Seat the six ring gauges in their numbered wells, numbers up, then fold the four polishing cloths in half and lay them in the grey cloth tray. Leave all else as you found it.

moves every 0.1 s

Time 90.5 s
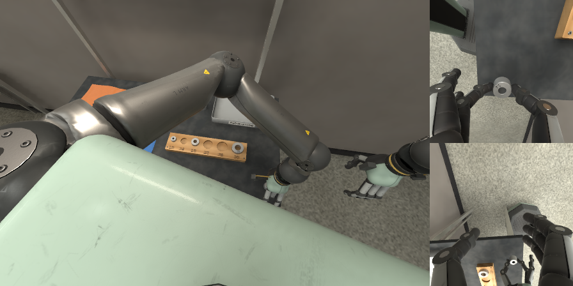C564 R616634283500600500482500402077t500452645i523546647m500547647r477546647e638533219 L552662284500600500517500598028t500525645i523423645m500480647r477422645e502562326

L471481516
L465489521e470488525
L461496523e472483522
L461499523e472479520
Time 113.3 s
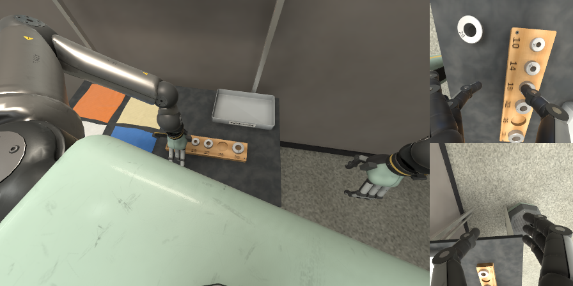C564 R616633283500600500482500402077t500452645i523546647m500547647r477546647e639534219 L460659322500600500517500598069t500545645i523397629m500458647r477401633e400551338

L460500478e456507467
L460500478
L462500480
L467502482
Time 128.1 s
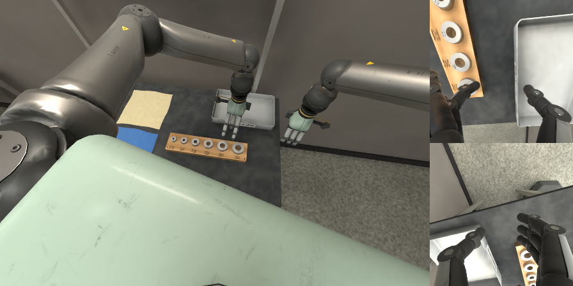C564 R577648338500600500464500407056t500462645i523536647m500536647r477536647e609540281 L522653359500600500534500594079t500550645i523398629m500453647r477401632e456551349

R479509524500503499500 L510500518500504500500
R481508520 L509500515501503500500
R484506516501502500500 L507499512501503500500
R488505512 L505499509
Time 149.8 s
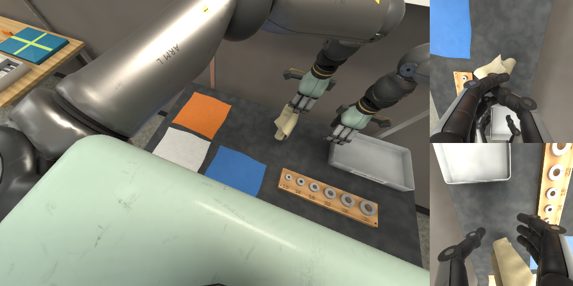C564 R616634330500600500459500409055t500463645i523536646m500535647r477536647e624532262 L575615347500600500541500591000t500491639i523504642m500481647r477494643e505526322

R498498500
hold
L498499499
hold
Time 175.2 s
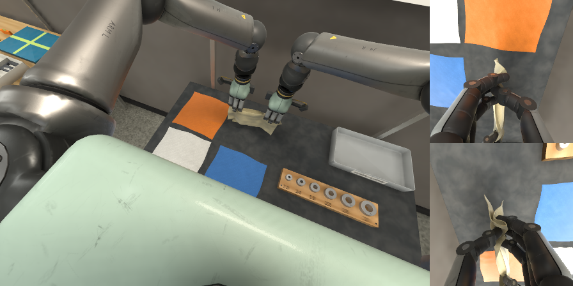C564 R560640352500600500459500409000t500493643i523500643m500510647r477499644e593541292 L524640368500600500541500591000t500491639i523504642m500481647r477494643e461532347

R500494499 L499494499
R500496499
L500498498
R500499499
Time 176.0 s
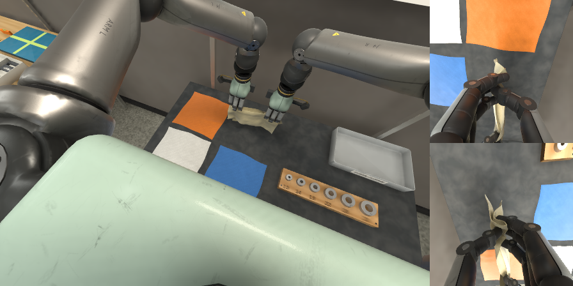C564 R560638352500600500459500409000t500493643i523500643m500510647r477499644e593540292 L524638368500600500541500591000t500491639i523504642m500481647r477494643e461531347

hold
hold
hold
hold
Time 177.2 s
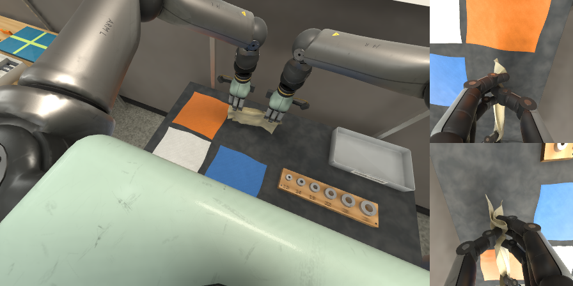C564 R560638352500600500459500409000t500493643i523500643m500510647r477499644e593540292 L524638368500600500541500591000t500491639i523504642m500481647r477494643e461531347

R501490500503499499500 L500490498502498499500
R504486503504498498500e502488498 L503485501504498499500
R508484507505497498500 L507483504506497499500
R514486514506496498500 L512485509506496498500
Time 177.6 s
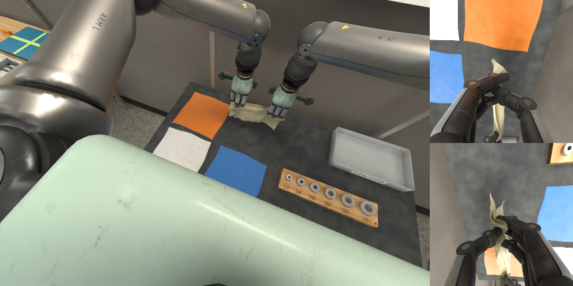C564 R563633355503600507463507408000t500493643i523500643m500510647r477499644e596536290 L526633370502600507537493593000t500491639i523504642m500481647r477494643e460528347

R519491519507495498500 L516490513507495498500
R522494522507495498500 L519495515507495498500
R523497522507495498500 L520497515508495498500
R522498521508495498500 L519497515508496498500
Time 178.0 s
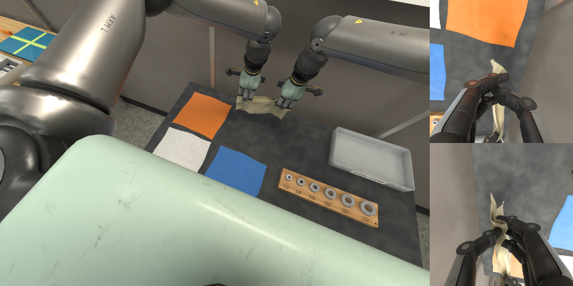C564 R572631365505598517470518406000t500493643i523500643m500510647r477499644e597535289 L534631377504598518530482594000t500491639i523504642m500481647r477494643e465528345

R521498521508496498500 L519497515508496497500
R520498521508496498500 L519498515507495497500
R519498520507495498500 L518498515507495498500
R517498518506496498500 L516499513507496498500
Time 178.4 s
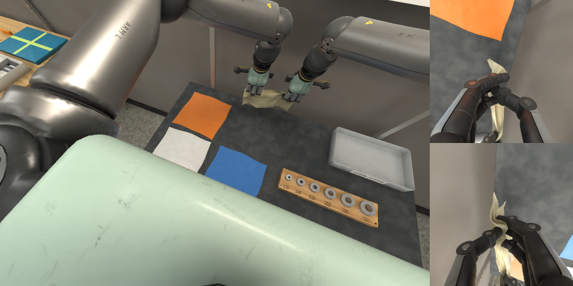C564 R581630375506596528477528407000t500493643i523500643m500510647r477499644e599535288 L543630385506596528523471593000t500491639i523504642m500481647r477494643e473530343

R515498515506497498500 L514499510506497498500
R511498510505498498500 L509498508504498499500
R507498506503499499500 L505498504503499499500
R502498503 L502499501
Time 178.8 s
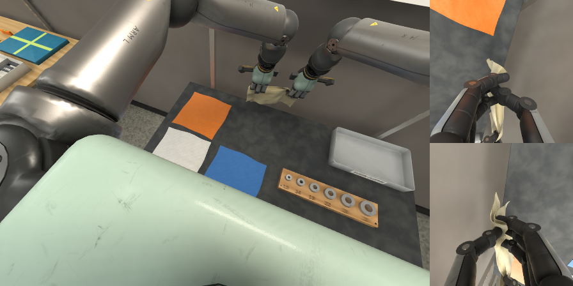C564 R586630380507594533480534408000t500493643i523500643m500510647r477499644e599536288 L547630388507594533519466592000t500491639i523504642m500481647r477494643e477532342

R499498500501499500500
hold
hold
hold
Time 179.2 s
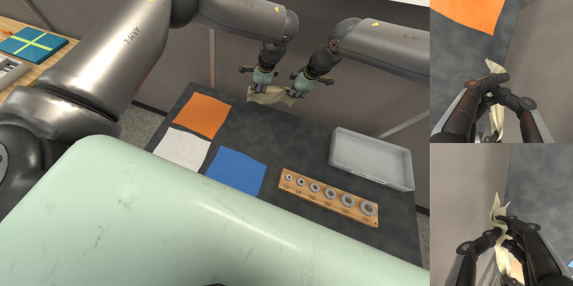C564 R586630380507594534481534408000t500493643i523500643m500510647r477499644e600536287 L547630388507594534519466592000t500491639i523504642m500481647r477494643e477532342

hold
B500499500
B501495498
B502487495
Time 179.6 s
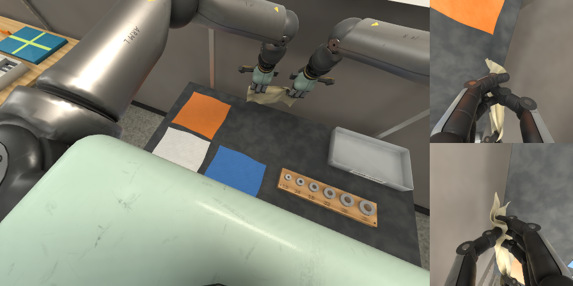C564 R586629380507594534481534408000t500493643i523500643m500510647r477499644e600536287 L548630388507594533519466592000t500491639i523504642m500481647r477494643e478532342

B504476492
B506467489
B507458485
B508451482
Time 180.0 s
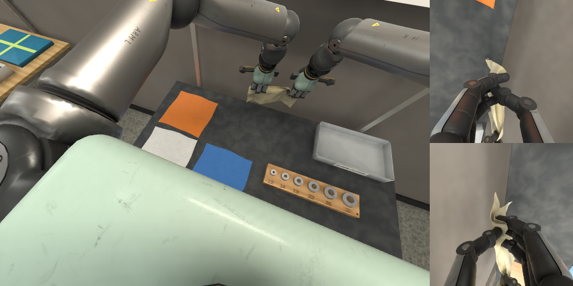C564 R587630380507594534481534408000t500493643i523500643m500510647r477499644e598536288 L548630388507594533519466592000t500491639i523504642m500481647r477494643e475532342

B509445480
B509441479
B509437478
B510435477
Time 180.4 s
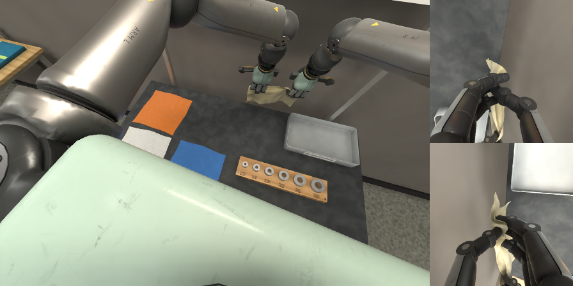C564 R586630380507594534481534408000t500493643i523500643m500510647r477499644e596536289 L547630388507594533519466592000t500491639i523504642m500481647r477494643e473532342

B510435476
B510436477
B510438478
B509443479
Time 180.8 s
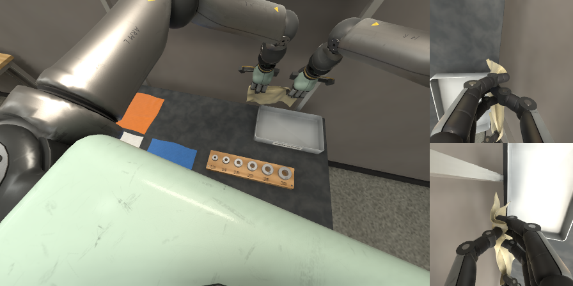C564 R586630380507594534481534408000t500493643i523500643m500510647r477499644e595536289 L547630388507594534520466592000t500491639i523504642m500481647r477494643e472532342

R497499499 B508449481
B507455484
B506464487
B505472490
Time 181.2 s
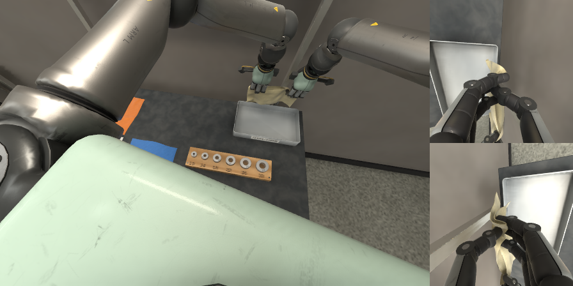C564 R585630380506594534481534408000t500493643i523500643m500510648r477499644e596536289 L546630388507594534520466592000t500491638i523504642m500481647r477494643e474532343

B504481493
B502491497
hold
hold
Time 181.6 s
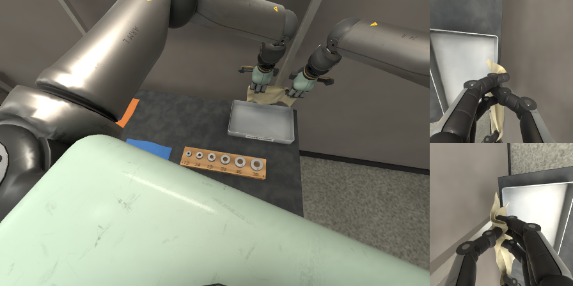C564 R585630380507594534481534408000t500493643i523500643m500510648r477499644e599536288 L546630388507594534519466592000t500491638i523504642m500481647r477494643e476532342

hold
hold
hold
hold
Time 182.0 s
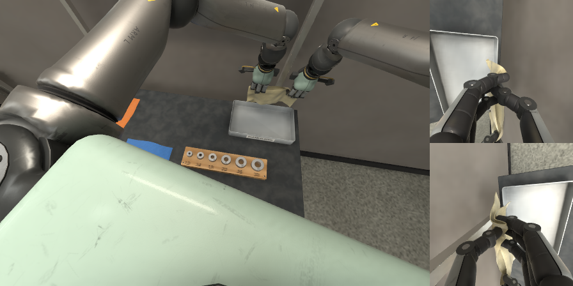C564 R586630380507594534481534408000t500493643i523500643m500510648r477499644e600536287 L547630388507594534519466592000t500491638i523504642m500481647r477494643e477532342

hold
hold
hold
hold
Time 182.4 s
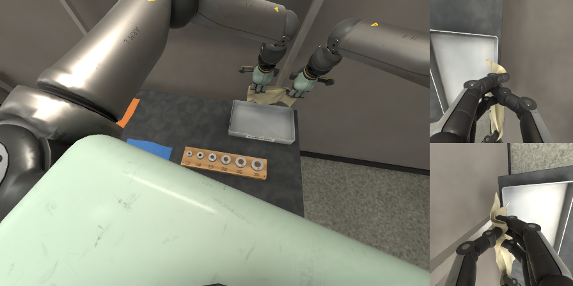C564 R586630380507594534481534408000t500493643i523500643m500510648r477499644e600536287 L547630388507594534519466592000t500491638i523504642m500481647r477494643e478532342

hold
R499501499 L499501499
R498503500 L498503500
R497505500 L497505501
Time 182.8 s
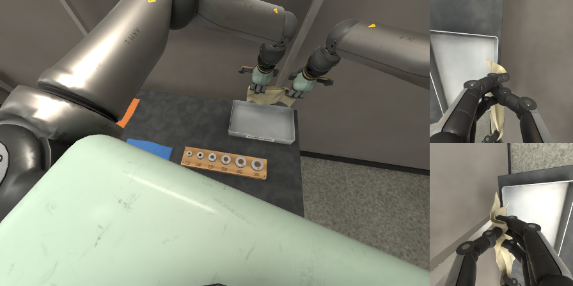C564 R585631380507594534481534408000t500493643i523500643m500510648r477499644e599537288 L547631389507594534519466592000t500491638i523504642m500481647r477494643e477532342

R496506501 L496506501
R495508501 L495508501
R495510502 L494510502
R494512502 L493512502
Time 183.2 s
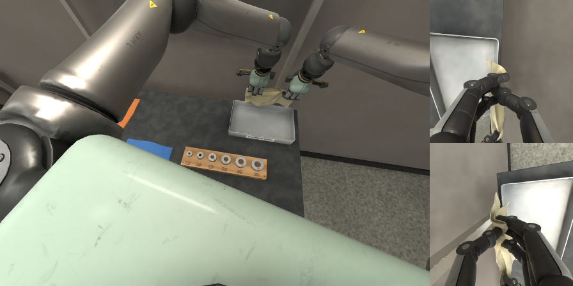C564 R584635382507594534481534408000t500493643i523500643m500510648r477499644e597540289 L545635390507594534520466592000t500491638i523504642m500481647r477494643e477535343

R494514502 L493514502
R494515500 L494515501
R495515499 L495515499
R496515497 L495515497
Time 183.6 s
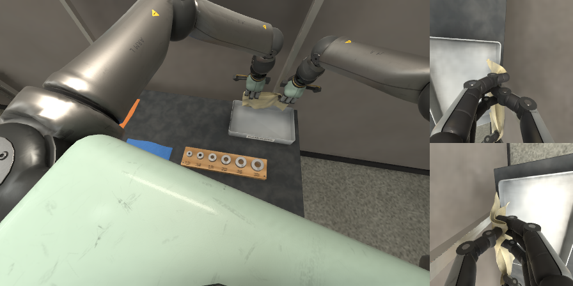C564 R582642382507594534481534408000t500493643i523500643m500510648r477499644e595544291 L543643390507594533519466592000t500491638i523504642m500481647r477494643e476539343

R497515495 L496515495
R497514493 L497515493
R498515491 L498515491
R499514490500499500500 L498514491
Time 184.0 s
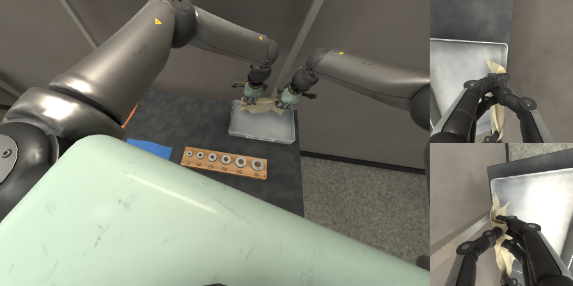C564 R581649380507594534481534408000t500493643i523500643m500510648r477499644e595548291 L542649388507594534519466592000t500491638i523504642m500481647r477494643e475543344

R498514490 L498513490
R497513490 L498513489500499500500
R497513489 L498513489
R498512489 L497513488
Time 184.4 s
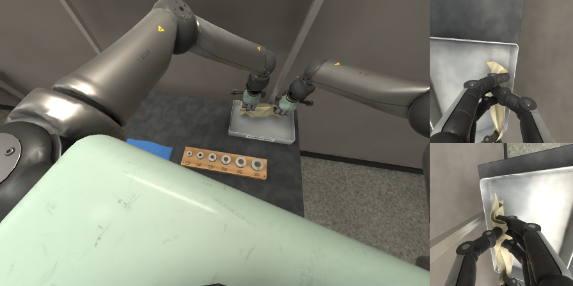C564 R580656376507594534482534408000t500493643i523500643m500510648r477499644e597551289 L541656383507594534519466592000t500491638i523504642m500481647r477494643e476547344

R498512488 L497512488
R498512488 L497512488
R497512488 L497512488
R498512488 L497512488e497516500
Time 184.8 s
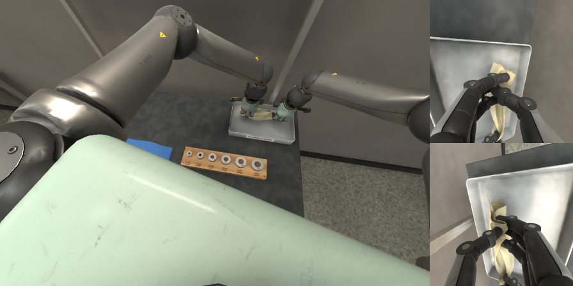C564 R579661371507594534482534408000t500493643i523500643m500510648r477499644e599554288 L540662379507594534519466592000t500491638i523504642m500481647r477494643e475550344

R498512488 L498512488e499516499
R497511488 L497512489
R497510489 L498510490
R498511489 L497510489
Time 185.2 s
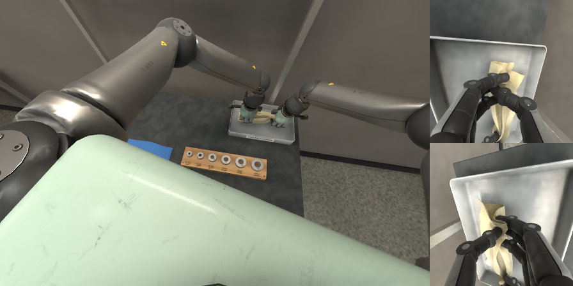C564 R578667366507594533482534408000t500493643i523500643m500510648r477499644e601557286 L539668374507594534519466592000t500491639i523504642m500481647r477494643e474555344

R499509491 L498508491
R498507492 L498508492
R498506493 L498507493
R498505494 L498505494
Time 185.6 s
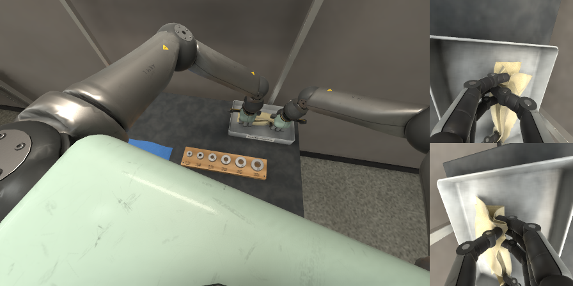C564 R578671364507594534482534408000t500493643i523500643m500510648r477499644e602559285 L538671371507594534519466592000t500491639i523504642m500481647r477494643e474558343

R499504495 L499504494
R499503496 L499503495
R499502496 L499502497
hold
